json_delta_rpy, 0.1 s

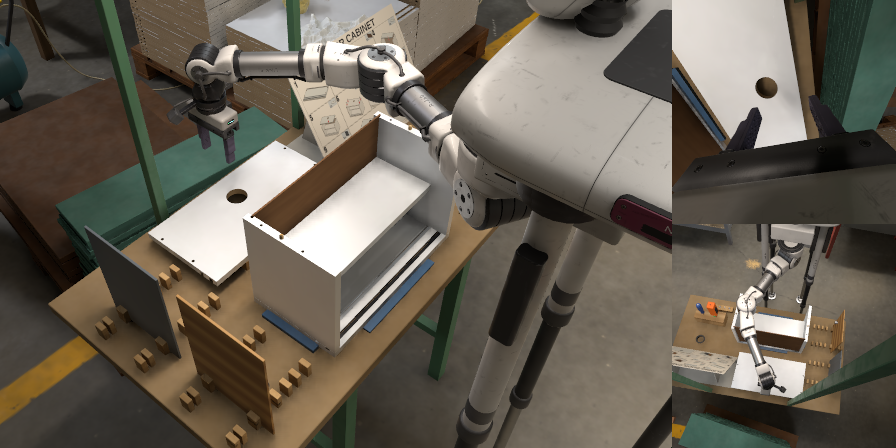R 891 0 167, 1 0 -100, 100 0 1, 67. Base. Camera -20 718 1114, 43 -54 -72, -78 -63 1

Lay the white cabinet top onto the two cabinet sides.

{"arm": {"position": {"x": 3.4, "y": 0.1, "z": -20.5}}}
